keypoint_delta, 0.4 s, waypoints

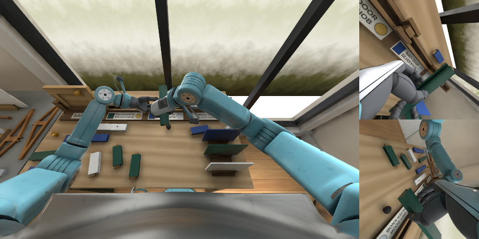R -68 417 313, 0 90 43, -99 6 -12, 30, tips 16 23 124, 23 68 125, 5 70 125. L -89 419 379, 99 -7 12, -5 -99 -12, 14, tips 16 -31 124, 24 -60 125, 6 -60 125. Base. Head 0 56. Camera 571, 0 83 56, 100 0 0

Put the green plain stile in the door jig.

R500499500505500500496500500t500497500i500503500m500502500 L500500500500514501498486498t502479493i498511496m500511496 B500500500
